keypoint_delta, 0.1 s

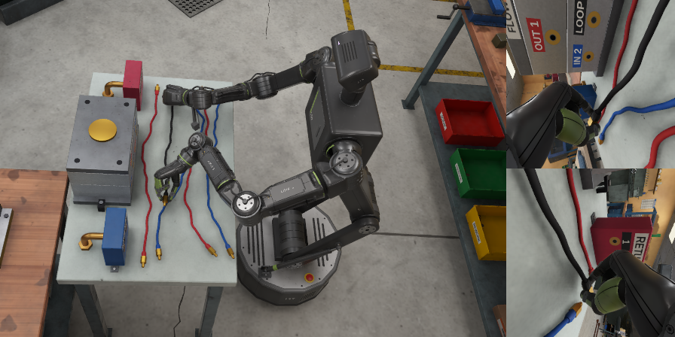R -86 1588 1348, -3 71 70, -100 1 -5, 2, tips 17 35 123, 16 61 124, 7 44 65, -10 41 58, -21 40 52. L -74 1547 876, 1 71 -71, 100 -1 1, 5, tips 14 -33 124, 16 -60 125, 7 -45 62, -10 -43 55, -22 -42 51. Base. Camera 1620, 12 83 55, 99 -14 0

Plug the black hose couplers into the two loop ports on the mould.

R507479487474501500483501496t500515495i503485495m500500497r500501499l500501498 L506483508473500498483500504t500485495i502514495m500500500r500500500l501500500 B500500500
